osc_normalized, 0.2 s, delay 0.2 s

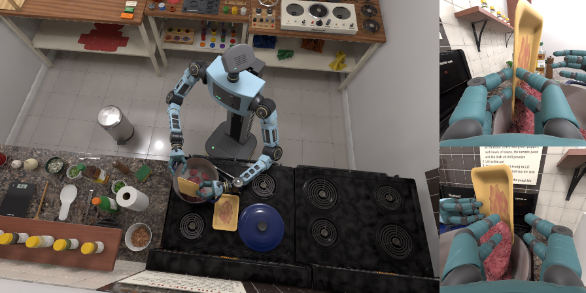R 626 32 210, 72 69 10, 68 -73 10, 37, tips 19 -27 131, 19 26 131, -19 27 131, -19 -26 131. L 648 190 208, 73 -68 10, -67 -73 -10, 0, tips 18 10 130, 19 -5 129, -19 -6 129, -19 9 130. Base. Camera 770 432 1490, -29 -22 -93, -58 81 -1

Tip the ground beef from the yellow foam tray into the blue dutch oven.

[-0.033, -0.028, 0.022, 0.000, 0.000, 0.000, 0.30, 0.000, 0.000, 0.000, 0.000, 0.000, 0.000, 0.000, 0.000, 0.000, 0.000, 0.000, 0.000, 0.000, 0.000, 0.000, 0.000, 0.000, 0.000, 1.00, 0.000, 0.000, 0.000, 0.000, 0.000, 0.000, 0.000, 0.000, 0.000, 0.000, 0.000, 0.000, 0.000, 0.000, 0.000]
